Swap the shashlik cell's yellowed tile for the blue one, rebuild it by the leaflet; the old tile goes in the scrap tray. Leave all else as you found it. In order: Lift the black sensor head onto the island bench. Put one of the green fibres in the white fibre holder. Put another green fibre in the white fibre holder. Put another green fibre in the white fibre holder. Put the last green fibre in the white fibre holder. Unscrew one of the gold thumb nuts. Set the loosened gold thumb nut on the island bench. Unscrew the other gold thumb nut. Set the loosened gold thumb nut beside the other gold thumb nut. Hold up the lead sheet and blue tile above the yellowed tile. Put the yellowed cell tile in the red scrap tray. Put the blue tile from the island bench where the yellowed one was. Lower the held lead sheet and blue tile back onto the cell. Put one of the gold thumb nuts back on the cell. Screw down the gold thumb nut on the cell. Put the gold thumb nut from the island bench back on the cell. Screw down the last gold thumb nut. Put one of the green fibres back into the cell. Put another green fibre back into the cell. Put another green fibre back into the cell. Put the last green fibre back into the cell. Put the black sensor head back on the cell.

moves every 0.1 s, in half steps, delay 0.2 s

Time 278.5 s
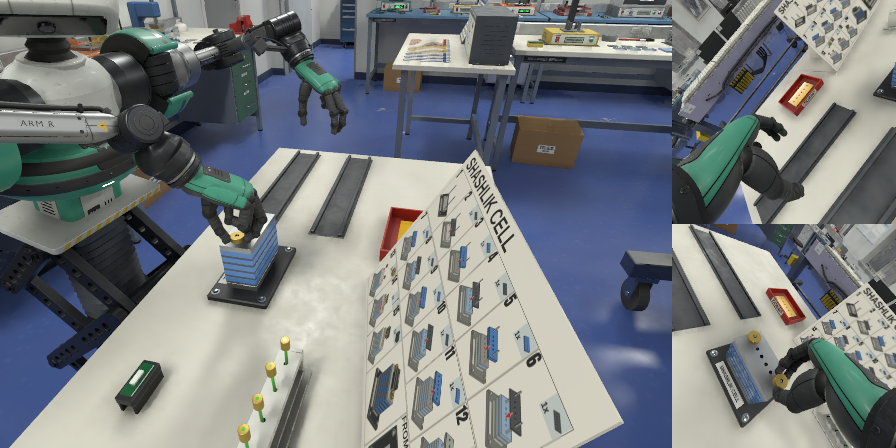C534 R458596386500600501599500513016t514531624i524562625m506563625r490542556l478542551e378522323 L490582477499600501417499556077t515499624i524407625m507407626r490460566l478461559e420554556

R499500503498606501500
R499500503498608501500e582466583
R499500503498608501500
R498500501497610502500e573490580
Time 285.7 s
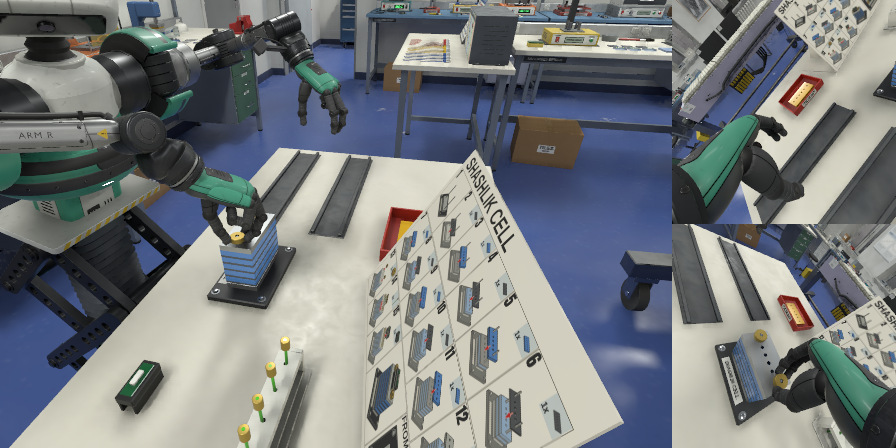C534 R458596386500600501596499529016t515531624i523562625m506563626r490541557l478542552e377531318 L489582477499600501417499556077t515499624i524407625m507407626r490460566l478461559e420554556

R498500504497608499500e583458559
R499502503497610499500
R499502503498610501500e589472577
R499500503498608501500e580472585
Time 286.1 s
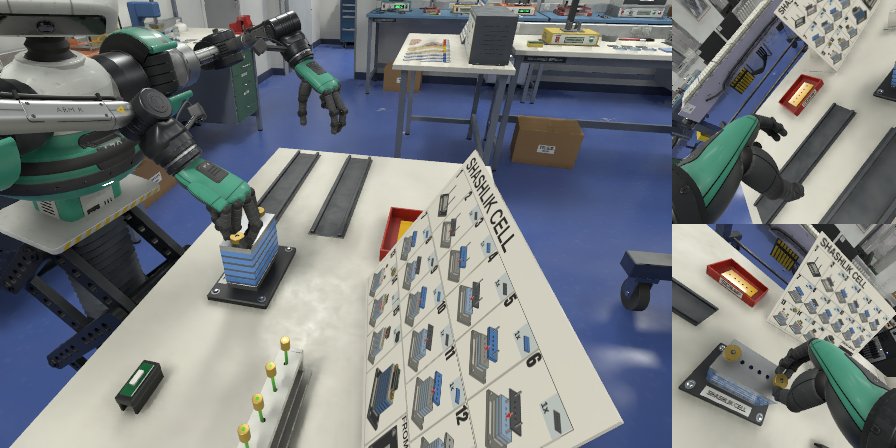C534 R458596386501600502590500456016t514531624i524562626m506564626r490543556l478542551e392524329 L490582477500600501417499556077t515499624i524407625m507407626r490460566l478461559e420554556

R499500503498608504500
R499500503498608504500e564498573
R499502503499608503500e549486576
R498502501498610501500e537482571
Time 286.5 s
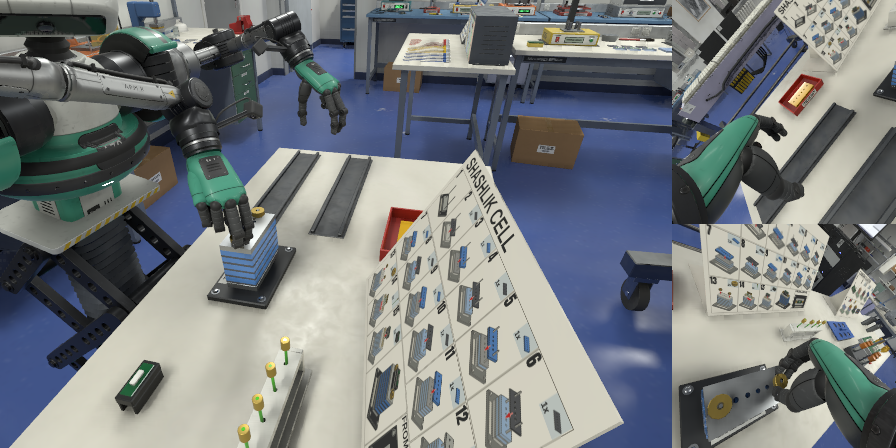C534 R458596387501600502533501406016t515531624i524562626m506564626r490543556l478542551e406521344 L489582477499600501417499556077t515499624i524407625m507407626r490460566l478461559e420554556

R499500503498608501500
R499500503499578503500
R499500503501536502500
R498500501
